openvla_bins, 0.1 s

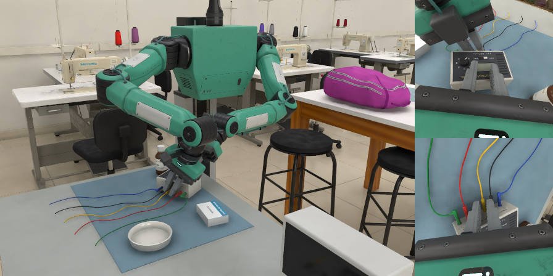R -105 143 1055, -41 77 50, -78 -58 25, 11. L -71 92 1103, -60 64 -48, -74 -22 64, 22. Camera 499, 0 -95 -32

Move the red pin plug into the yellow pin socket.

129 127 127 128 128 128 46 128 128 128 128 128 128 50
